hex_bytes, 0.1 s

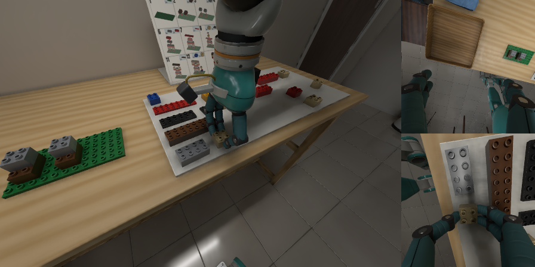R 47 210 198, 0 100 1, -40 -1 92, 25, tips 0 -21 144, 12 22 146, -12 21 146. L -521 -124 -72, 0 100 0, 78 0 63, 126, tips 0 75 145, 12 -74 147, -12 -74 147. Base. Head -39 46. Camera 1000, 0 72 70, 100 0 0

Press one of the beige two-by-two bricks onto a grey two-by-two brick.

81580977F800800800EA8800800800800800800800800800800800800800800800000800800800800800800800800800800800800800800
